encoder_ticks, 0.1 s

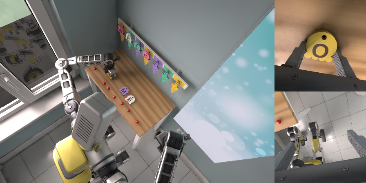R joints -11 141 46 94 144 -105 39, 330 -233 286, 0 0 -100, 0 -100 0, 110. L joints 109 81 -102 108 95 -96 27, 377 404 12, 0 0 -100, 2 -100 0, 57. Torso joints 159. Base. Camera 98 -226 1178, 29 32 -90, 84 -54 8
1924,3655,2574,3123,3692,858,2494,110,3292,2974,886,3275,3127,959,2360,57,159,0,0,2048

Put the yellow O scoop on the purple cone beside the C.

1924,3654,2574,3123,3692,858,2494,110,3312,2973,910,3282,3132,936,2370,47,159,0,0,2048
